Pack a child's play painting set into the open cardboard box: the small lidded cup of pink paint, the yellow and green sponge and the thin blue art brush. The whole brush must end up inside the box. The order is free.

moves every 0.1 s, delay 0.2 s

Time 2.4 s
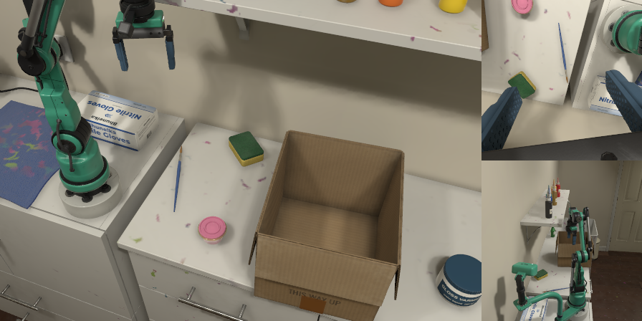C545 R459620430501600499400501495076

hold
R507506496499497500500
R517516489498492499500
R526526483496488499500
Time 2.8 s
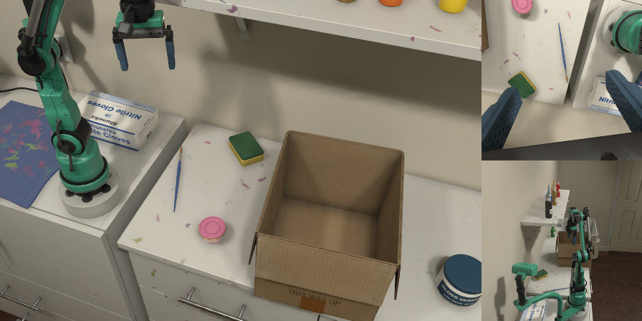C545 R460621429501600498400501494076

R530533480495486499500
R531539478495485499500
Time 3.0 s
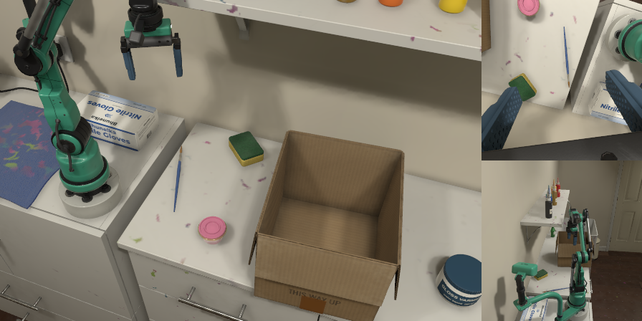C545 R465626426502600496401502485076

R528541478496485498500
R526543479496484498500
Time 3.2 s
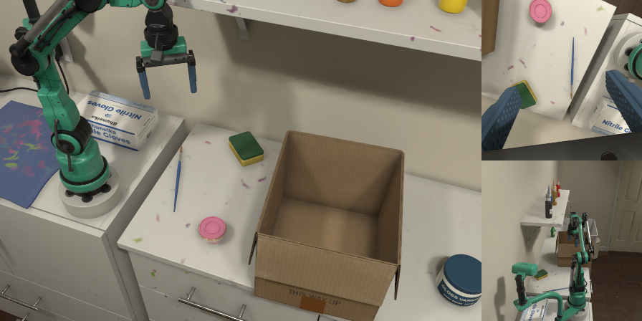C545 R472634421504600493403502475076

R523544479496484498500
R521546479496484498500
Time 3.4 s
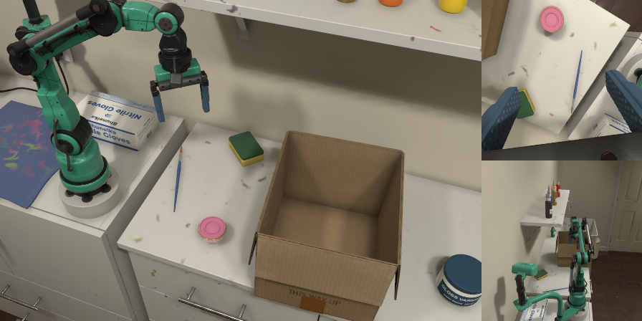C545 R477643416506599491407502463076

R518547481496484499500
R515548482497485499500
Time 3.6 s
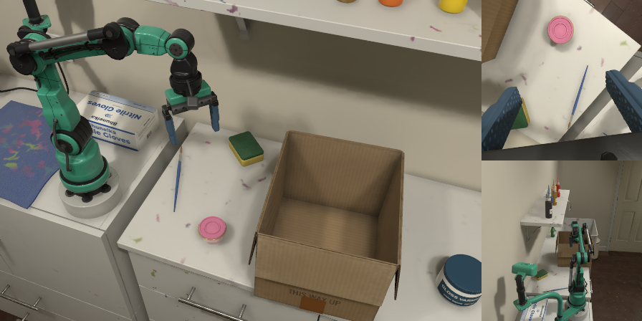C545 R482653412508599489412502453076

R513549482497485498500
R510550483497485498500
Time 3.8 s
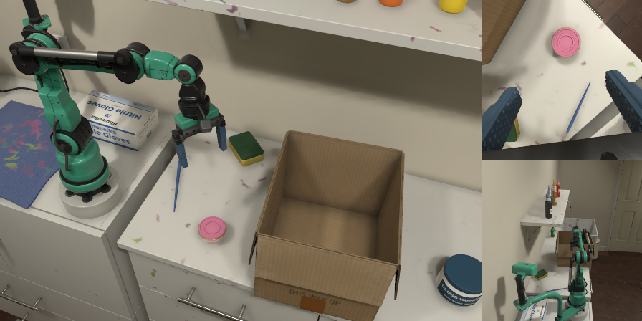C545 R485664408510599487418501443076

R507550485497485499500
R503547490498488499500
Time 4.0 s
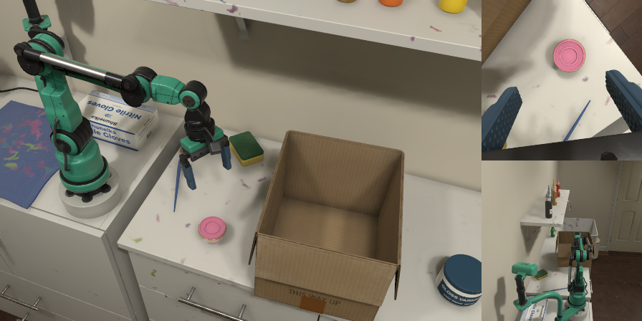C545 R487674404513598486425501434076

R500538496499493499500
R498525499
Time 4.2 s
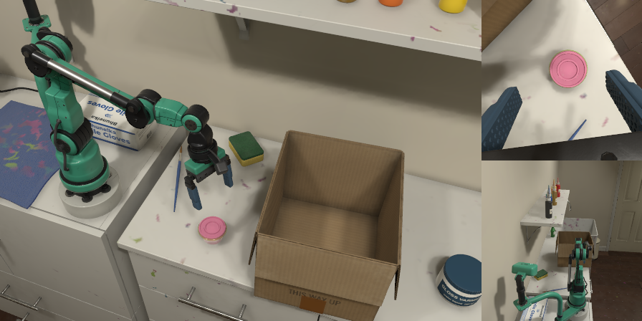C545 R488685402515598486432500427076

hold
R499502500
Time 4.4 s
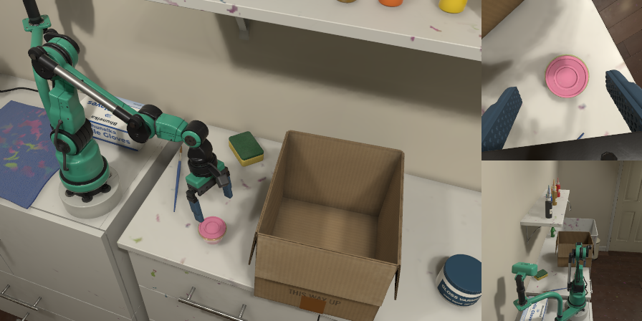C545 R488691401516598486433500425076

R500500500
hold
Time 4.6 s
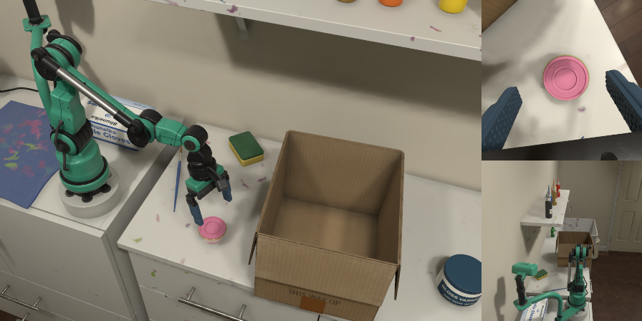C545 R488691401516598486433500425076

R498508501
R495521504
R495531504
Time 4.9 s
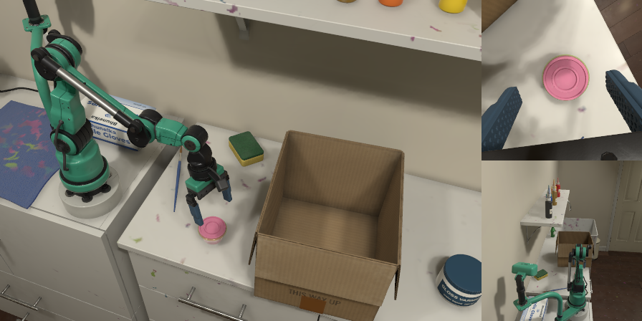C545 R488692402516598486433500426076

R497535502
R499531500
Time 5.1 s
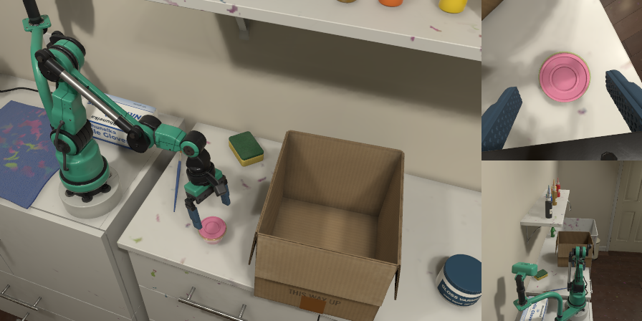C545 R486699402516598486433500426076

R501523499
R501514499
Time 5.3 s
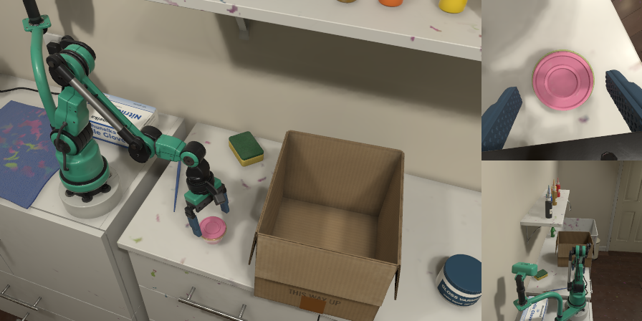C545 R486706403516598486433500426076

hold
hold
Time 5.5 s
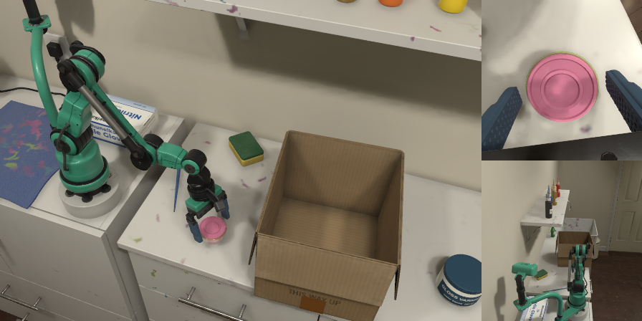C545 R486709402516598486433500426076

R500499500500500500484
hold
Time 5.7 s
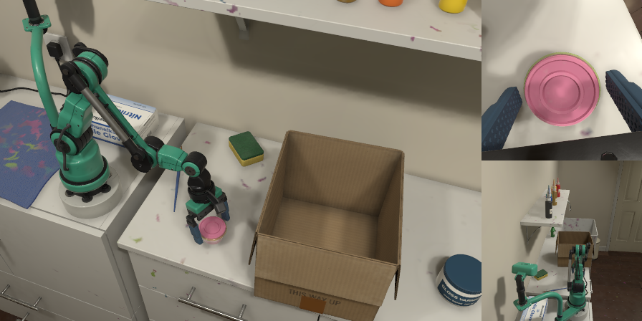C545 R486709402516598486433500426076

hold
hold
hold
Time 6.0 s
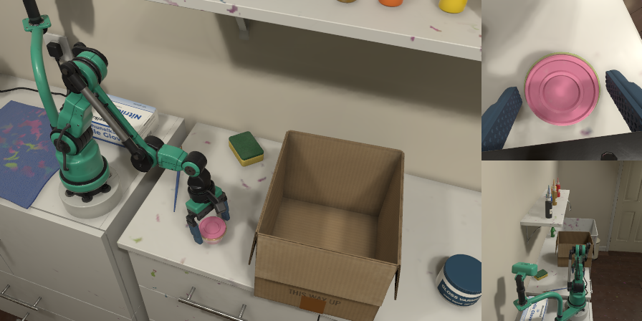C545 R486709402516598486433500426076

hold
hold
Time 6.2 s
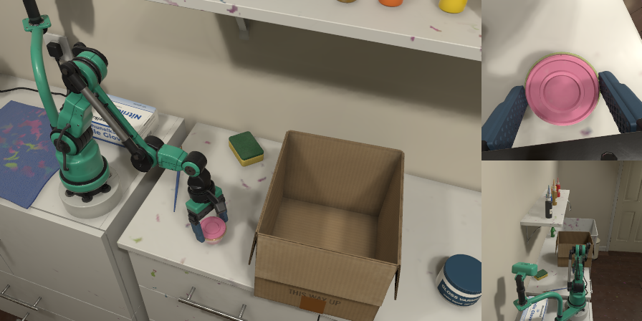C545 R486709402516598486433500426064

hold
R503486499500499500500
R507472499
R513461499499497500500
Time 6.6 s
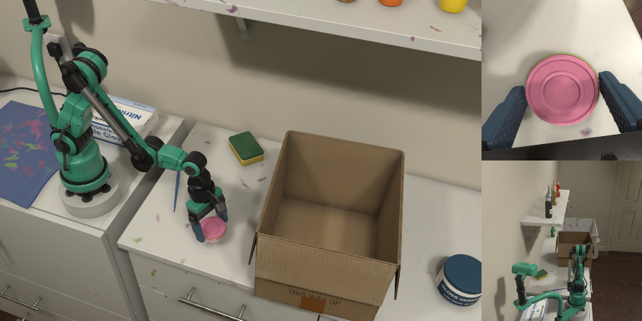C545 R487709402516598486433500425064

R519456499499496499500
R521452500499495498500
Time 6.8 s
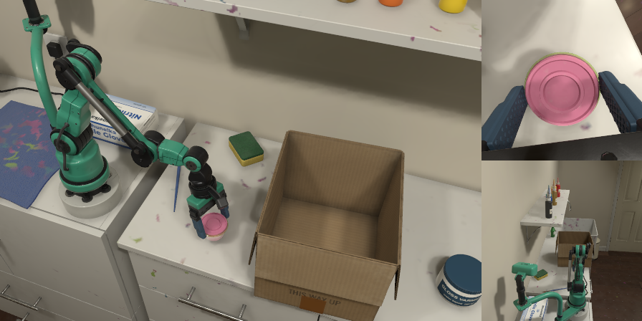C545 R488702402516598486434500425064

R521451500499495498500
R519451501499495498500
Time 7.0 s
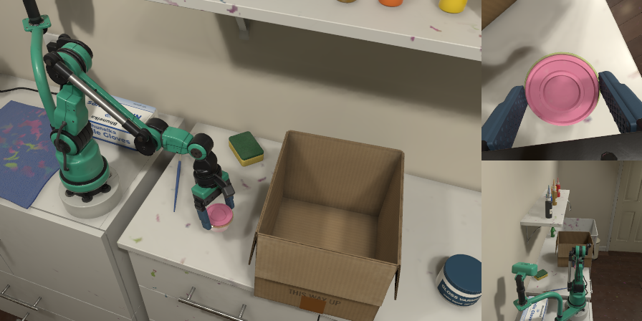C545 R493692402517598486437500423064

R518451501498494497500
R518451502498494497500
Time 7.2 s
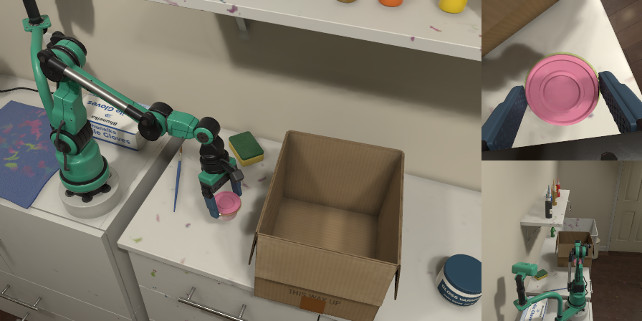C545 R497681402518597486439500420064

R520451502498494496500
R524452502498494495500
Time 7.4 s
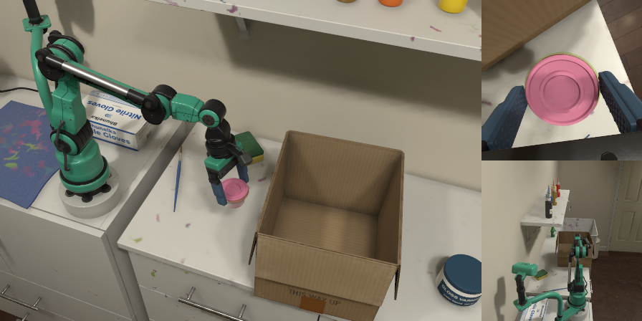C545 R500671402521597486443500418064

R528457501498494494500
R532468500497494494500
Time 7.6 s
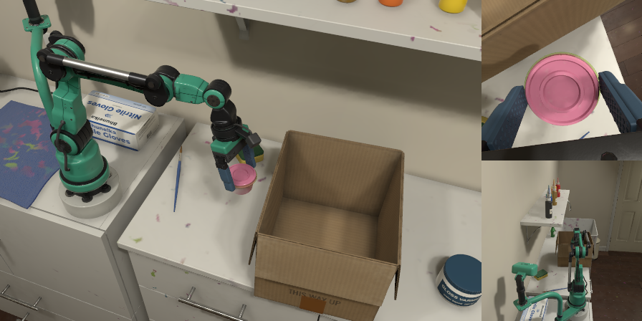C545 R505661403524596485447500416064

R536479499497494494500
R535492498498495494500
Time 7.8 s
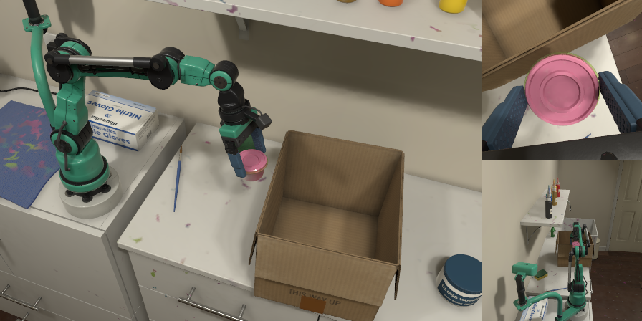C545 R511652403528595485450501413064

R530500498499496496500
R518503499
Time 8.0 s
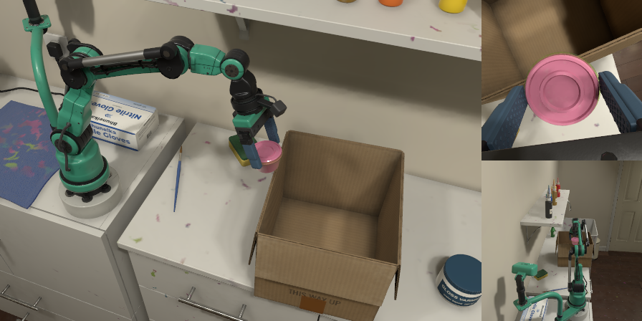C545 R518649402533593484454501411064

R506502500500499499500
R501500500
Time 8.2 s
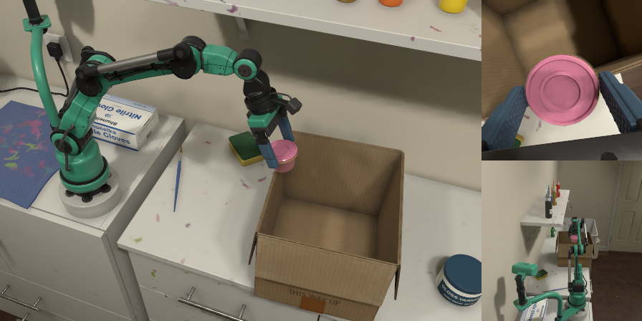C545 R524649402535592485456502410064

hold
R502501499
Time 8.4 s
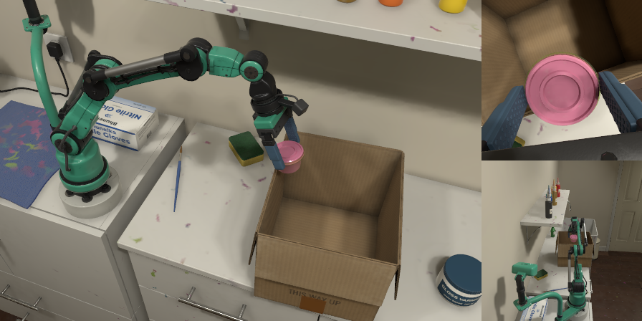C545 R524649402536592485456502410064

R512507499499499499500
R524515499499497498500
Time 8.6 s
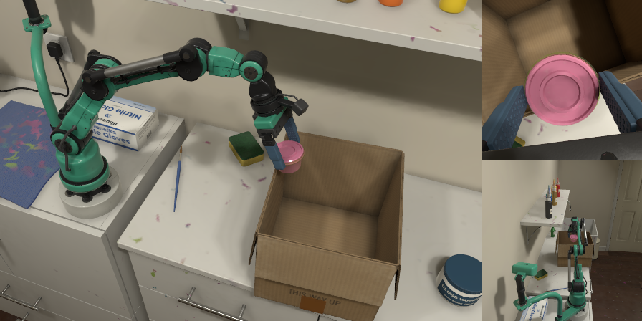C545 R524649402536592485456502410064

R530526499499497498500
R531535500500497499500
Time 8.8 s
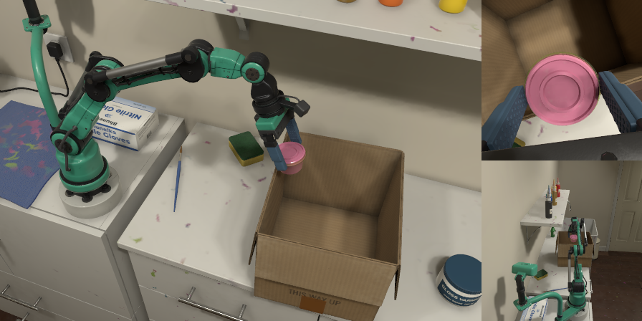C545 R528651402537592484457502410064

R529542502500497500500
R523545503501497502500
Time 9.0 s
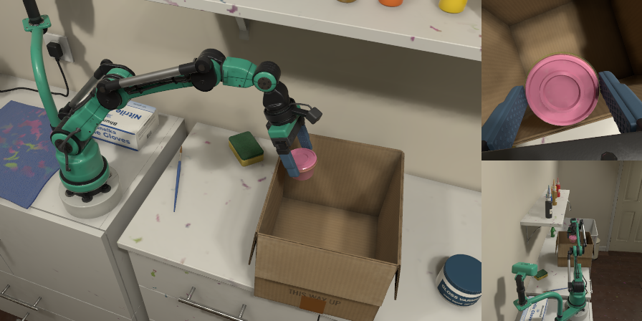C545 R534658401538591485460502409064

R516548505501498504500
R509549507502498506500
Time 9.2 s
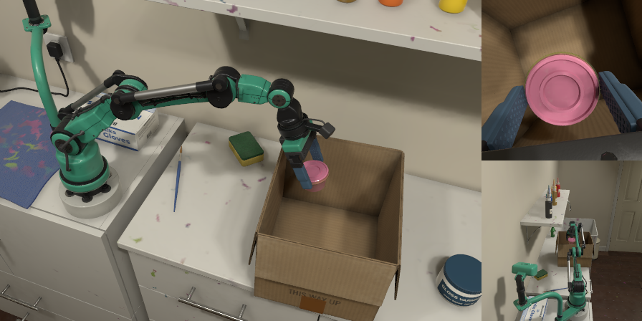C545 R540667402538591486462502408064

R502549510503498508500
R496548512504499511500
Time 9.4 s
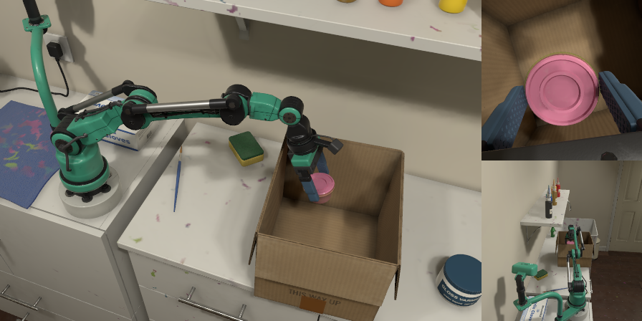C545 R543677403535593487463502407064

R492541512504499511500
R491532511504499510500
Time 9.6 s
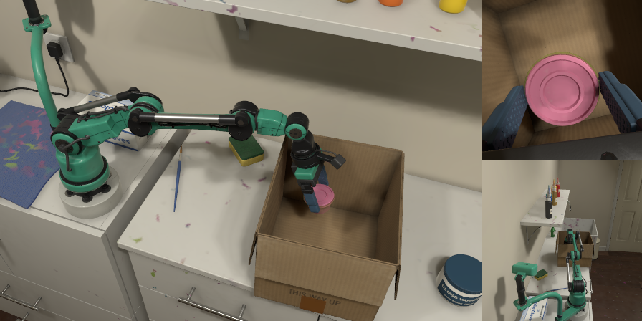C545 R543688405529595490464502407064

R492523508503499508500
R493517505502500506512
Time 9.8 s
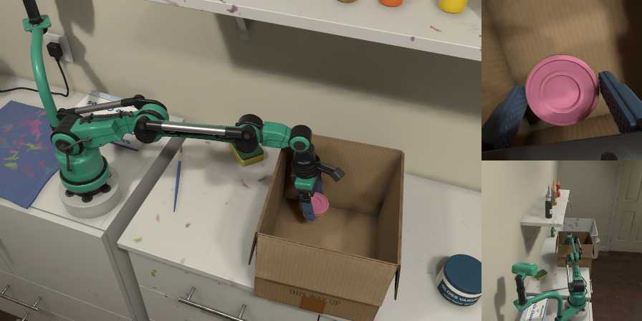C545 R541696408522597493465502406064

R496509503501500503500
hold
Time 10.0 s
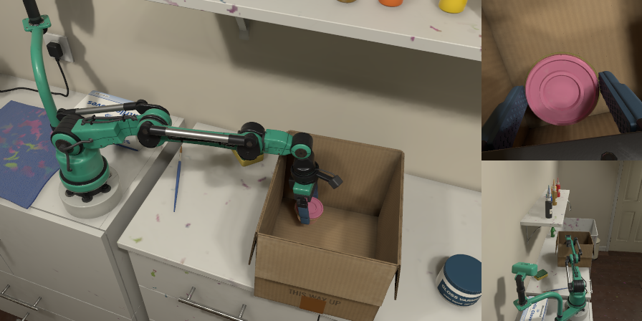C545 R540701409516599496465501406064

hold
hold
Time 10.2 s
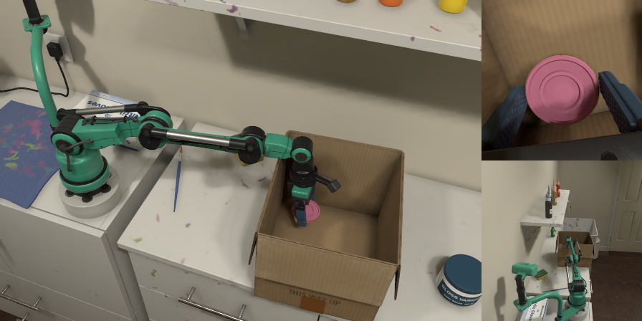C545 R539702410514599496465501406064

hold
hold
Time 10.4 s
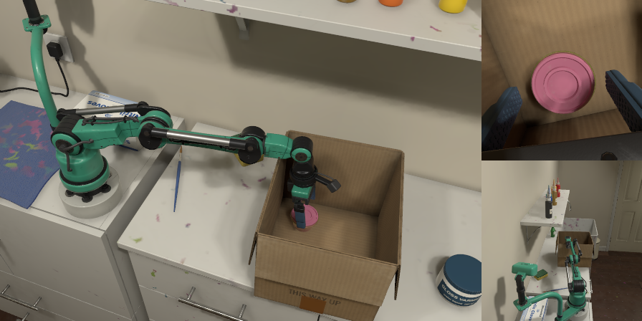C545 R539702410514599496465501406076

hold
R506485497500501495500
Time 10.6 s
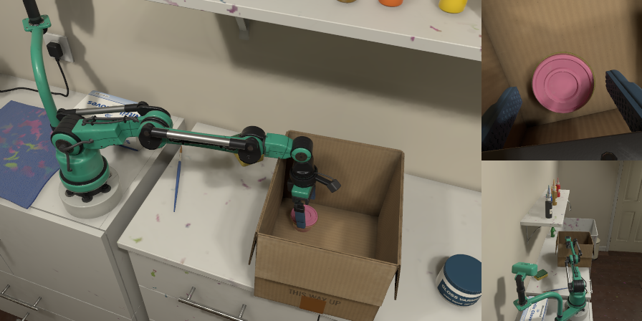C545 R539702410515599496465501406076

R512469494500502489500
R514455493501503485500
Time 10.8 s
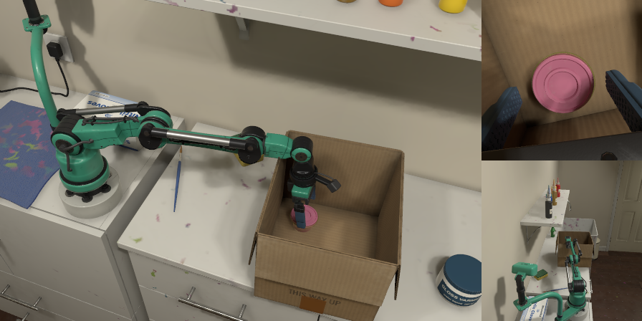C545 R539702410515599496465502406076

R512446494501504484500
R505442499502506487500
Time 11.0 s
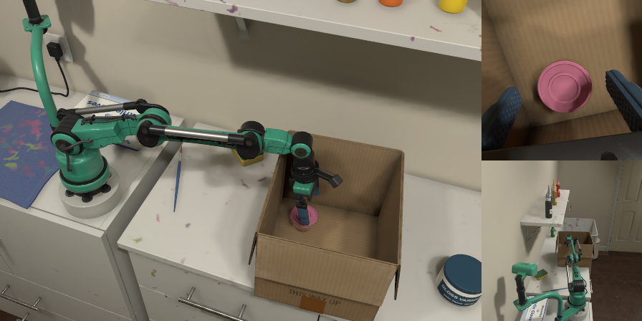C545 R542694408524597496464505407076

R496443506504506492500
R486447514506507496500
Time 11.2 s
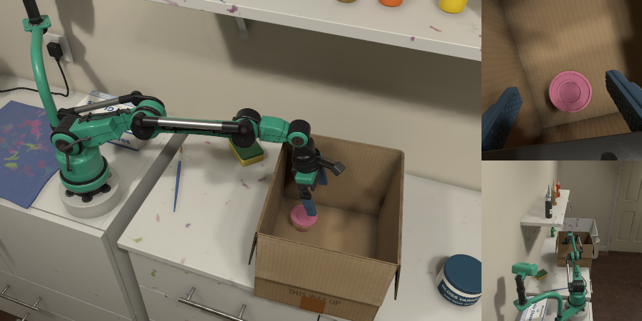C545 R544682407535594496461510408076

R478452520508508500500
R473462525510509504500
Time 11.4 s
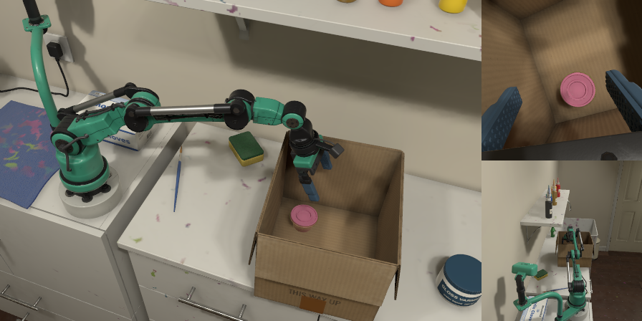C545 R543670409539592497458515411076

R470471529511510507500
R470484532512511509500
